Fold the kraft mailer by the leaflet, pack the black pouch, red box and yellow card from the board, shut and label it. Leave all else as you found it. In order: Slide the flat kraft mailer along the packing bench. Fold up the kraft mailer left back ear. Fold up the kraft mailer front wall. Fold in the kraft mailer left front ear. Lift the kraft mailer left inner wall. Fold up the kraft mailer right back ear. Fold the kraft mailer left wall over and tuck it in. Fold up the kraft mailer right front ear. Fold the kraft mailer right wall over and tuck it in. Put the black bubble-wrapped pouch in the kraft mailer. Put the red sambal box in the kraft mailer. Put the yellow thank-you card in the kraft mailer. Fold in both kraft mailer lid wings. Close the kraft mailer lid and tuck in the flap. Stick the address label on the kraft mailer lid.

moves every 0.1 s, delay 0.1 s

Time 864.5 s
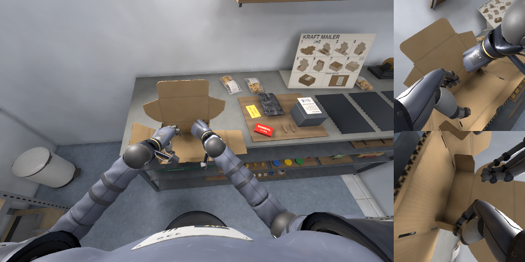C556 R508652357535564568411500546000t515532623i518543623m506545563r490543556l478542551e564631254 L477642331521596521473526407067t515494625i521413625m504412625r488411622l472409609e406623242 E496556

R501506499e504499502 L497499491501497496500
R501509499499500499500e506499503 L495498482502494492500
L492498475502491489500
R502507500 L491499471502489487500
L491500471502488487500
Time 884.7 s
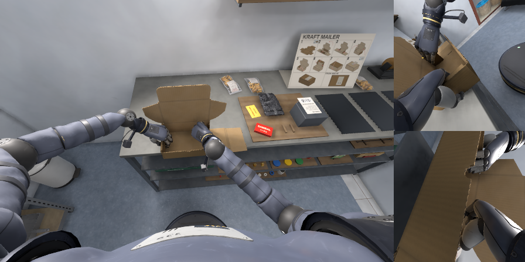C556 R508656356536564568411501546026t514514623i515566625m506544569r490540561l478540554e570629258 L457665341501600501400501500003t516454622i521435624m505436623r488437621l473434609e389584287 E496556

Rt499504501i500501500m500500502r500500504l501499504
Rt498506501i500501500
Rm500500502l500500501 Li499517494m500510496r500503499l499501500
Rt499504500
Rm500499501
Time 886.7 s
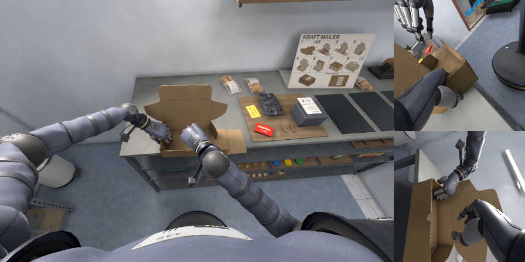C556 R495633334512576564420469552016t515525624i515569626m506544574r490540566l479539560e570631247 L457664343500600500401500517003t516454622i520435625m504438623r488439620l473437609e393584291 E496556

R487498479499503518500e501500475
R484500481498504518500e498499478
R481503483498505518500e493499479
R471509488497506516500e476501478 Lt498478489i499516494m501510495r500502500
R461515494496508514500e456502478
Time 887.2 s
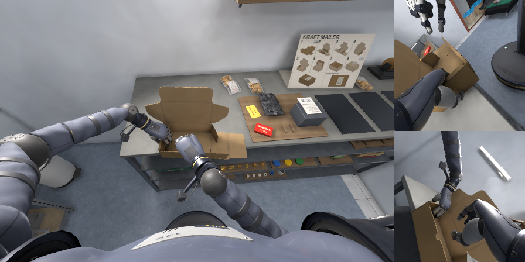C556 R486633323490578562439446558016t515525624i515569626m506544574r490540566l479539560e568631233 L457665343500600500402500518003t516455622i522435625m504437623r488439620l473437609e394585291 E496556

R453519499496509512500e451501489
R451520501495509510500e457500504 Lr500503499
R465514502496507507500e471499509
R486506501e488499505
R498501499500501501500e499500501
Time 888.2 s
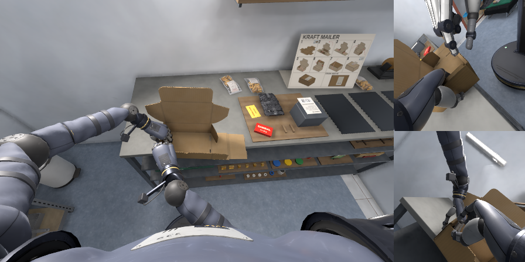C556 R463643322482580558462440571016t515525624i515569626m506544574r490540566l479539560e546631231 L457665343500600500402500518003t516455622i521436624m505438623r488439620l473437609e394585291 E496556

L501498499
hold
Li499515495m500511495r500504499
hold
hold
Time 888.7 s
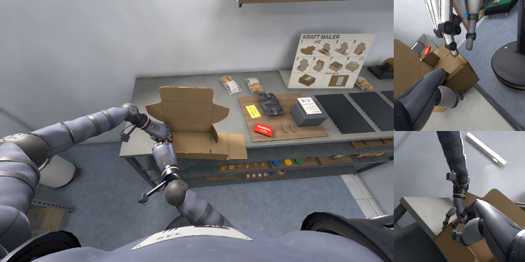C556 R463643322482580558462440571016t515525624i515569626m506544574r490540566l479539560e546631231 L457665343500600500402500518003t516455622i521436624m505438623r488440620l473437609e394585291 E496556

R498509508500503500500e499502512
R496517516500505500500e499503524
R497517513e503502525 Lm500511494r501505498
R499515506500501500500e508501520
R500514501e508501514
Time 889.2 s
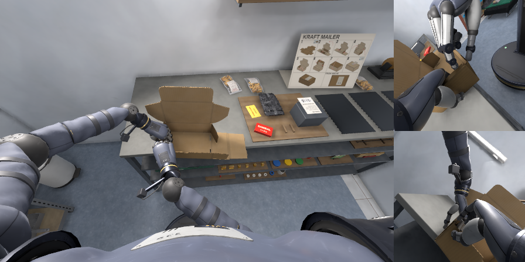C556 R462648326485580559465440572016t515525624i515569626m506544574r490540566l479539560e546632238 L457665343500600500402500518003t516455622i521436624m504438623r488440620l473437609e394584291 E496556

R502515500e506501509
R502514500e504501505 Lt499476488i500515495l500501500
Ri501493499
Ri501491499
Ri502489499
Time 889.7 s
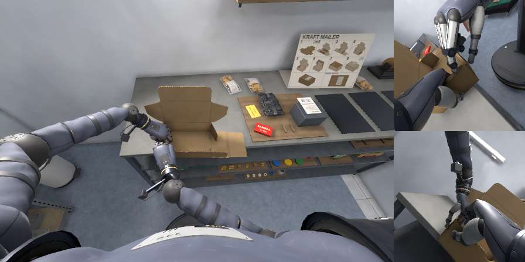C556 R461650327484578561466438571020t515525624i514576626m506544574r490540566l479539560e549632243 L457665343500600501402500518003t515456623i521436624m503439622r488441620l473438609e394585292 E496556

R502512502i502488499
R502515502i502487499
R502518502i502486498
R502521502i502484498 Lt500474487
R502522503i503482498
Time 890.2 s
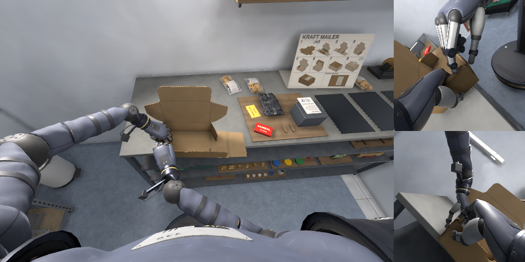C556 R461650327483577562466437570020t515525624i514576626m506544574r490540566l479539560e549632243 L457665344500600501402500518004t515456623i521437624m503439622r488441620l473438609e394585292 E496556

R503522503i504480497
Ri504478497
R503521504i504476496
Ri504474496
Ri504473495
Ri504472494
Ri505470494 Lt500480490i500511496m501508496r500503499
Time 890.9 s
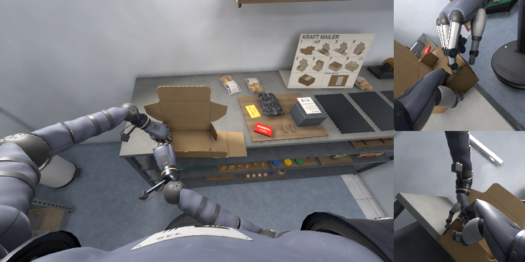C556 R460651327483576563467435569020t515525624i514577626m506543574r490540566l479539560e549632243 L456665344500600501402500518003t515456623i521437624m503439622r488441620l473438609e394585292 E496556

Ri505469493 Lt500493497i500504499m500503499r500501500
Ri505468493 Lt500501500i500499500m500499500r500499500l500499500
Ri505468492 Lt500502500i500498500m500498500r500498500l500498500
Ri505467491 Li500498500r500498500l500498500
Lr500499500
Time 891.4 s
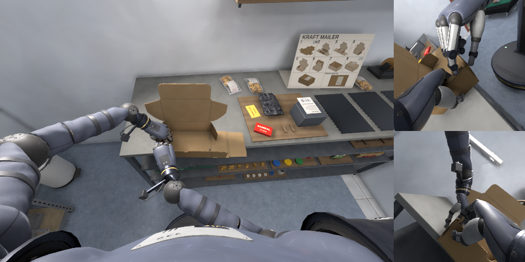C556 R460650328483576563467435569019t515525624i515575626m506543574r490540566l479539560e549632244 L457664344500600501402500518009t514460624i521435625m503438622r488440620l473437609e393585293 E496556

Lt501498499i500501500m500501500r500501500
Ri505467490 Li500503500m500503500
R503523503 Li500505500m500505500
Ri506466490 Lt500498500
R503523503i505467490 Lt500497499i500504499m500504499
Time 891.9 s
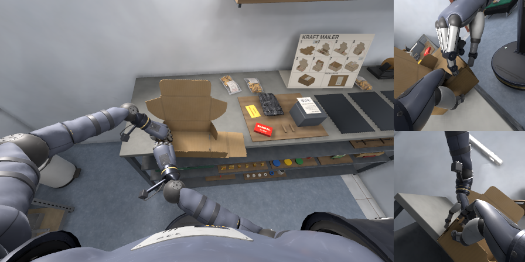C556 R460650328483576563467435569019t515525624i516574626m506543574r490540566l479539560e549632244 L457664343500600501402500518007t515461624i521437625m503440623r488440620l473436609e393585293 E496556

hold
Rt500502499i501479494 Lt500496499i500503499m500503499
Rt500507498i502487497m500500499r500500498l500500499 Lt500496499
Ri502490498m500500497r500500497l501500498 Lm501504498
Ri502489499l501500497 Lt501495498i500504499
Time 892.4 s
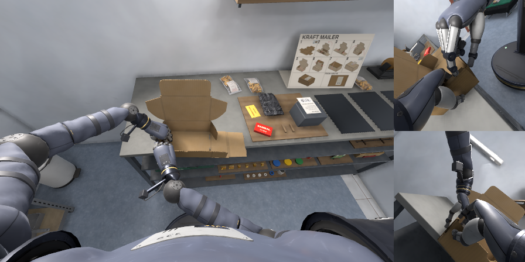C556 R460651328483576563467436569016t515529623i514577625m507544573r490540565l478539559e549632244 L457664343500600501402500518006t514460624i521438625m503441623r488440620l473436609e393585293 E496556

Rt500502500m500500498r500501498l500501498
R502517505 Lt501497498i500502499m500502498r500498500l500498500
R503506505 Lt500511500i500496500m500495500r500492501l500493500
R503492504 Lt500514500i500494500m501492501r500492501
R504480495i501488499 Lt500514501i500493501m501491503r500494501
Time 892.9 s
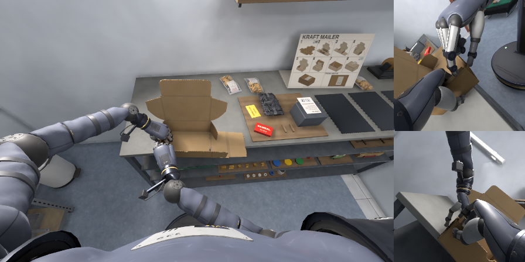C556 R461650327484578561466438570014t516531623i515576625m507544571r490541563l478540557e549632243 L457664343500600500402500518014t515465623i521435625m504438622r488435621l473431609e394584292 E496556

R509472484496499500500t500504499i500494499e508500492 Lt500507501i500495500m500494502
R526476482495497501500t499494501i499502501m500500502r500500502l500500502e527500494 Li500499500m500498501
R543483487494495501500e544498498 Li500501500r500499500
R540489494494495501500m500500502r500500502e542497501
R520496499m500500502r500500502e521498502
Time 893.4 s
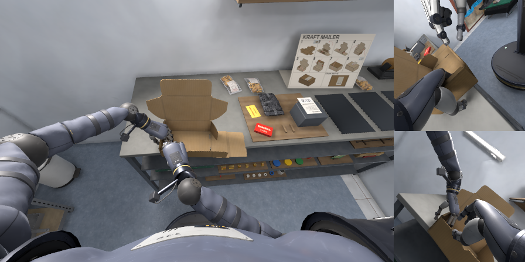C556 R475639320481583553462444574015t515526624i515569625m507543572r490541564l478540558e560632240 L457664343500600500402500518030t515475624i521431625m504431625r488431622l473429609e394584292 E496556

R503500500r500499501l501499501 L499501500
Rr500499501
hold
hold
hold
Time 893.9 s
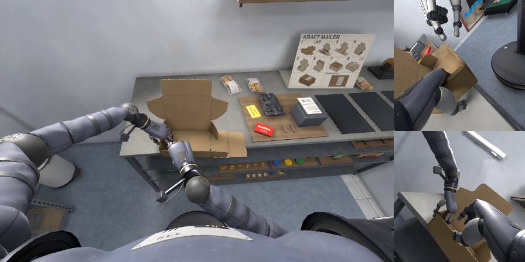C556 R477638320480584551462445574016t514525624i515569626m507543574r490540566l479539559e566632240 L457664343500600500402500518029t515475624i521431625m504431625r488431622l473429609e394584291 E496556

R516496499498498501500 L501500500
R533491498496497502500
R545492498494497504500
R550494499492499507500e555482501
R550497503492503511500e553478495
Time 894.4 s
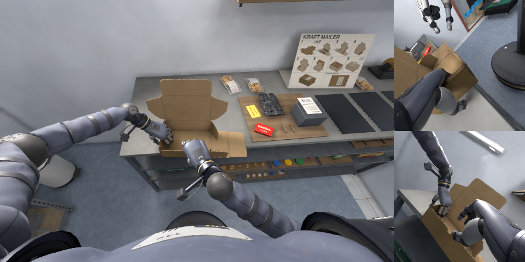C556 R492635319474586544461449577016t514525624i515569626m507543574r490540566l479539559e579629241 L457664343500600500402500518029t515475624i521431625m504431625r488431622l473429609e394584291 E496556

R548501507492505513500e546477488
R546504508492506514500e540476485
R545504509492507514500e536475485
R545504509493508514500e531475485
R545504509493508514500
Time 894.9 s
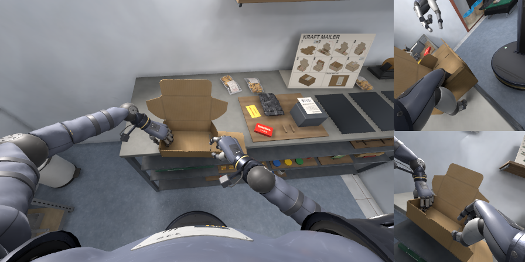C556 R517636322456583535482454587016t514525624i515569626m507543574r490540566l479539559e604616235 L457664343500600500402500518029t515475624i521431625m504431625r488431622l473429609e394584291 E496556

R545505508492507514500
R541504508493507513500
R525502505496505508500
R508501501
R500501500500500500500
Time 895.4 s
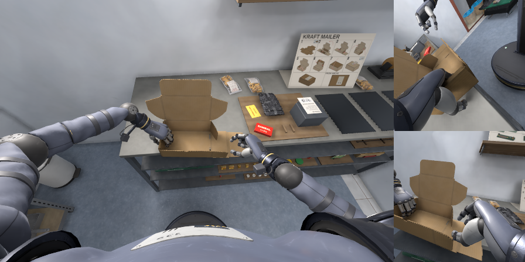C556 R535637326443576531501463593016t514525624i515569626m507543574r490540566l479539559e616603229 L457664343500600500402500518029t515475624i521431625m504431625r488431622l473429609e393584291 E496556

hold
hold
R500500500 L500481500t500499500i500502500m500502500r500501500l500501500
L500462500t501495499m499500500
L500455500t500499500m500501500r500501500
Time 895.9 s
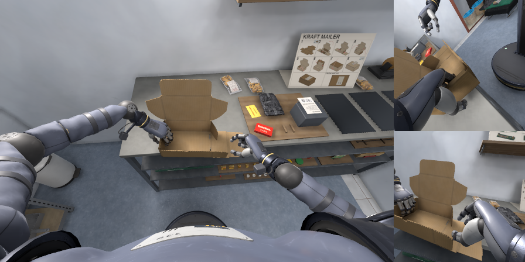C556 R535637326443576531501463593016t514525624i515569626m507543574r490540566l479539559e616603228 L457659343500600500402500518028t515475624i521432625m504432625r488431622l473429609e392583291 E496556

L500459499499499500500t501495499i500502499e489478500
L496470500499494500500t500501500i501500500
L493484501500490500500t500497499i500502500
L492498500500490500500t500493499i500504500m500501500
L493507500500491500500t501490498i500505499m500502500
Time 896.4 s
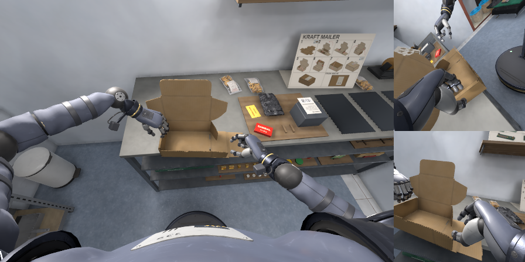C556 R535638326443576531501462593016t514525624i515569626m507543574r490540566l479539559e616603229 L455643343500600500400500508022t515471623i521434625m504432625r488432621l473430609e385574289 E496556

L496512500t500505501i500497500m500500501
L500512500
L501513500i500496501
L500517500i500494502
L498517500499500501500i500492503m499495503
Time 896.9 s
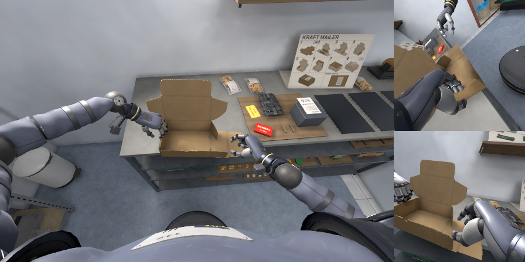C556 R535638326443576532501462593016t514525624i515569626m507543574r490540566l479539559e616603230 L454646344501600501400501502020t515473624i521439623m504437623r488432621l473430609e384575288 E496556

Li500490503m499493503
Li500488503m499492504
Li500486503
Li500485504m499491505
Li501484504m499491505
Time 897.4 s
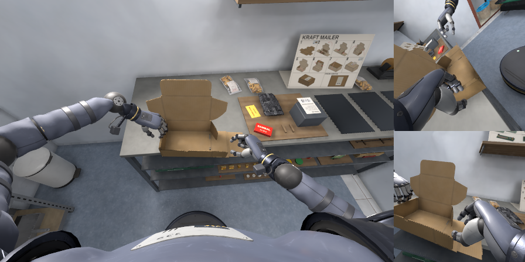C556 R535638326443576532501462593016t514525624i515569626m507543574r490540566l479539559e616603230 L454646344502600501400502502021t515474624i521439623m504436623r488432621l473430609e384576288 E496556

L499515500i501483503m499490505
L499508500i501482503m499490505
L500499500i501481503m499490505
L502490500i501483503m499491505
L501483500m500500501
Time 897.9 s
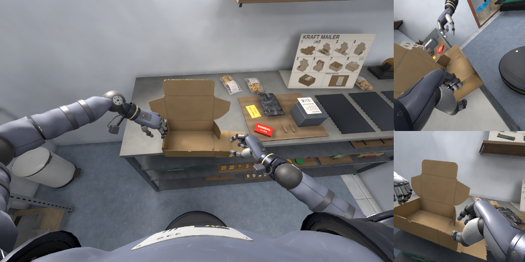C556 R536638326443576531501463593016t514525624i515569626m507543574r490540566l479539559e617603228 L454645343501600500400501502035t515474624i521422627m503426628r488432621l473430609e384575286 E496556

L500486500i500509499m501506497
Li499513498m501507496
hold
hold
Lm500501500
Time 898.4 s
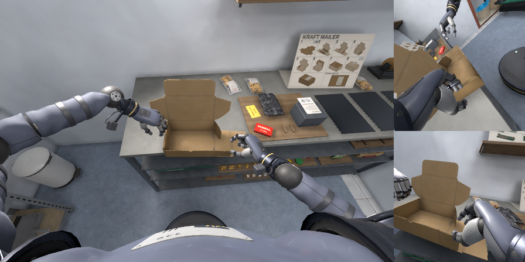C556 R535638326443576531501462593016t514525624i515569626m507543574r490540566l479539559e617603229 L454641343500600500400500502027t515474624i521432626m504432625r488432621l473430609e383573287 E496556

L500500499i500501500
L505502499500499500500e501498502
L513505499500498500500e505500506
L515508500
L508511500500499500500
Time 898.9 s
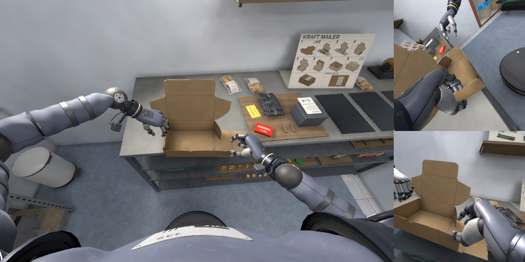C556 R535637326443576531501462593016t514525624i515569626m507543574r490540566l479539559e617603229 L457642343500600500400500500026t515474624i521433626m504433625r488432621l473430609e384573288 E496556

L502512500
L501511499
L501510499
Lm500498501
Li501497501m500496502
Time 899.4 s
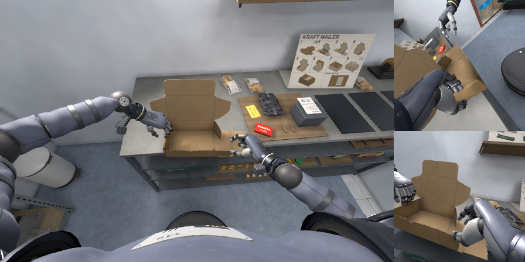C556 R535637326443576531501462593016t514525624i515569626m507543574r490540566l479539559e616603229 L459646343501600501400501499024t515474624i521435625m504436624r488432621l473430609e386575290 E496556

Li501496501
Li501495501m499495502
L498510499m499494502
L498513499i500494502m499493503
L498516499
L497518499i500493502m499492504
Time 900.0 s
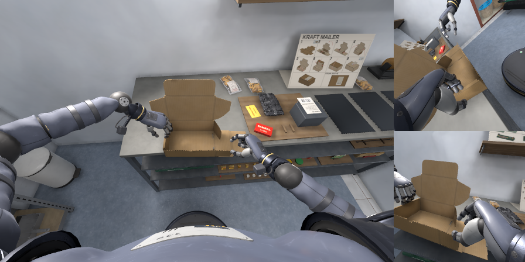C556 R535637326443576531501462593016t514525624i515569626m507543574r490540566l479539559e616603229 L459646344502600501400502499024t515474624i521435624m504436623r488432621l473430609e386576289 E496556

L497520500
Li500492502m499490504
Li501491503m500489505
Li501490503
Lm499488505
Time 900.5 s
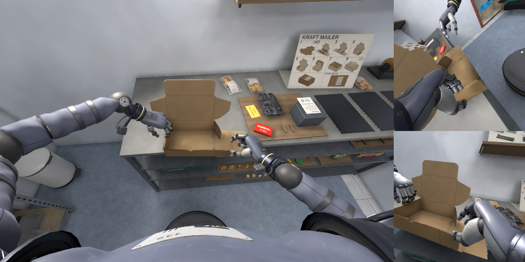C556 R535637326443576532501462593016t514525624i515569626m507543574r490540566l479539559e616603230 L460646344503600501400503499023t515474624i521436624m504436623r488432621l473430609e386576290 E496556

Li500489503m499488505
L496520498m499487506
L496522498i500489503
L496524498m499487505
Li500489502m499487505
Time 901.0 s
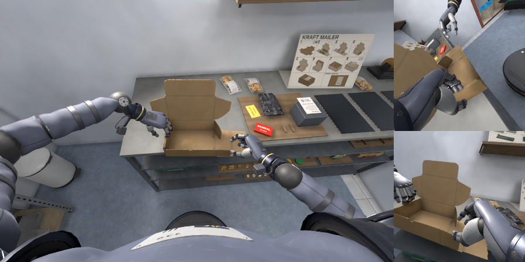C556 R535637326443576532501462593016t514525624i515569626m507543574r490540566l479539559e616603230 L459646345503600502400503499025t515474624i521434625m504434624r488432621l473430609e386576290 E496556

hold
Li501489502m499487505
Li501489502m499486506
hold
Li501489502
L497521498
L498515498i501488502m499486506
L498509498m499486506
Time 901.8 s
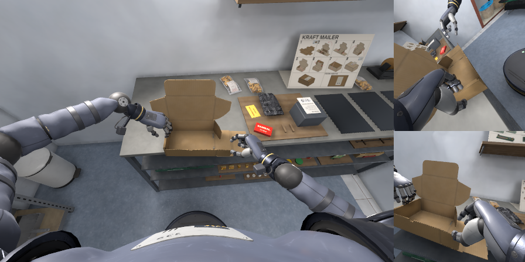C556 R535637326443576532501462593016t514525624i515569626m507543574r490540566l479539559e616603230 L459646345503600502400503499026t515474624i521433626m504433625r488432621l473430609e385576290 E496556

L499504499i500496500
L499497499i499508498
L499489498i499509498m500487504e498490502
L499488499i500507499
L499493500m501506498
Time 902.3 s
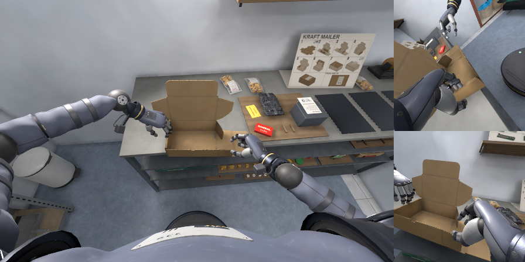C556 R536637326443576531501462593016t514525624i515569626m507543574r490540566l479539559e617603229 L459643343501600500400501500034t515474624i521430626m503421630r488432621l473430609e385574288 E496556

Lm500511496
Lm500511496
hold
R507501502 L509500501500496500500t500502500i500498500m500500499r500498500l500498500
R520501507500499500500 L524500502500489500500
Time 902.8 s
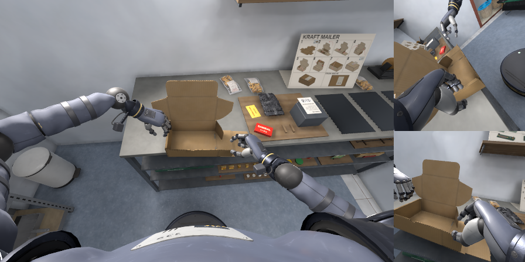C556 R535637326443576531501462593016t514525624i515569626m507543574r490540566l479539559e617603229 L458641343500600500400500500027t515474624i521433626m504432626r488432621l473430609e384573288 E496556

R522500508500498500500 L534500502500483500500i500498500r500498500
R513500504 L537500502500481500500
L537500502500482500500e514495515
L536500502500482500500
L528500501501486500500
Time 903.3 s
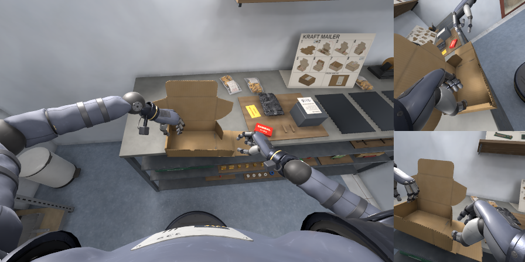C556 R542637328442576530499463593016t514525624i515569626m507543574r490540566l479539559e621597231 L477641344500600500405499468031t515476624i521430626m504430626r488430622l473428609e392571296 E496556

L513500500501493500500
hold
hold
R499500500
hold
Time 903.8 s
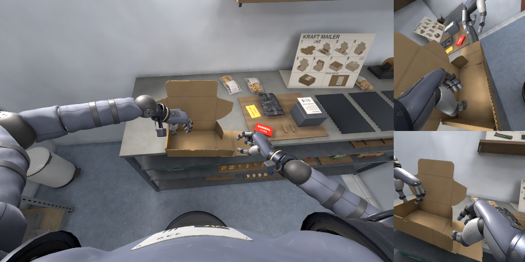C556 R542637328443576530499462593016t514525624i515569626m507543574r490540566l479539559e622597231 L482641344499600500409500459031t515476624i521430626m504430626r488430622l473428609e394572297 E496556

Rt500498501i500503500m499500501 L501500500
Rt500484502i500519499m499503510r500500506l500500501
Rt500463498i500535495m498527535r498508526l500500515
Rt501450487i501545487m497565538r495543547l497520540
Rt500457482i503536486m498578520r496578535l492562538
